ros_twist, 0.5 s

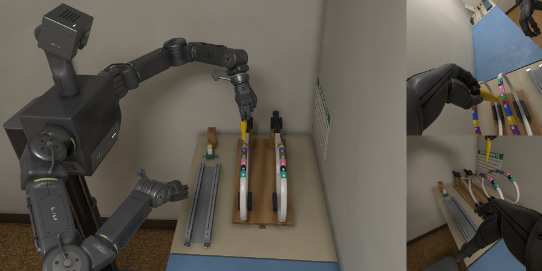R 316 -21 288, -44 41 -80, 74 67 -6, 81, tips 13 -10 103, 18 89 104, 3 90 105, -11 90 102, -24 88 86. L 530 241 434, 4 2 -100, -45 90 1, 10, tips 12 -27 104, 19 -50 105, 5 -49 105, -9 -36 47, -18 -35 43. Base. Camera 683 -836 1097, -23 80 -56, 97 22 -8

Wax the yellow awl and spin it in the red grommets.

right_twist: {linear: {x: 0.000, y: 0.000, z: 0.000}, angular: {x: 0.00, y: 0.00, z: 0.00}}
right_gripper: {position: 0.081}
right_thumb: {thumb_x: 0.000, thumb_y: 0.000, thumb_z: 0.000}
right_index: {index_x: 0.000, index_y: 0.000, index_z: 0.000}
right_middle: {middle_x: 0.000, middle_y: 0.000, middle_z: 0.000}
right_ring: {ring_x: 0.000, ring_y: 0.000, ring_z: 0.000}
right_little: {little_x: 0.000, little_y: 0.000, little_z: 0.000}
left_twist: {linear: {x: 0.000, y: -0.001, z: 0.001}, angular: {x: -0.02, y: 0.00, z: -0.29}}
left_gripper: {position: 0.000}
left_thumb: {thumb_x: 0.000, thumb_y: 0.000, thumb_z: 0.000}
left_index: {index_x: 0.000, index_y: 0.000, index_z: 0.000}
left_middle: {middle_x: 0.001, middle_y: 0.002, middle_z: -0.002}
left_ring: {ring_x: 0.000, ring_y: 0.000, ring_z: 0.000}
left_little: {little_x: 0.000, little_y: 0.000, little_z: 0.000}
cmd_vel: {linear: {x: 0.000, y: 0.000}, angular: {z: 0.000}}
